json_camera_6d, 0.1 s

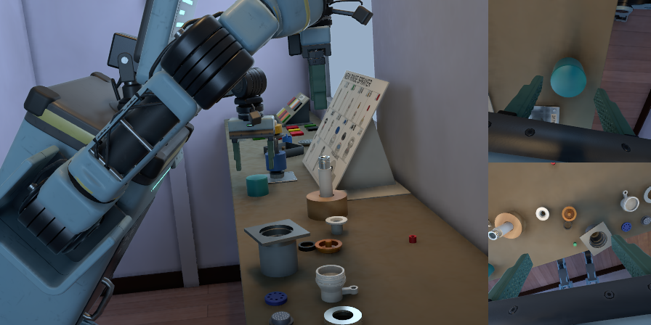R 130 -113 1006, 10 97 22, -7 23 -97, 110. L 28 6 1459, 8 97 22, -99 6 13, 72. Base. Camera 412, -10 -97 -22
{"right": {"position": [0.130, -0.113, 1.006], "rotation": [0.993, -0.079, -0.090, -0.070, 0.231, -0.971], "gripper": 0.110}, "left": {"position": [0.028, 0.006, 1.459], "rotation": [-0.115, 0.233, -0.966, -0.990, 0.055, 0.131], "gripper": 0.072}, "base": [0.000, 0.000, 0.000]}

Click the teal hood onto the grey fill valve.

{"right": {"position": [0.130, -0.113, 1.006], "rotation": [0.993, -0.079, -0.090, -0.070, 0.231, -0.970], "gripper": 0.110}, "left": {"position": [0.028, 0.009, 1.460], "rotation": [-0.117, 0.235, -0.965, -0.989, 0.059, 0.134], "gripper": 0.072}, "base": [0.000, 0.000, 0.000]}
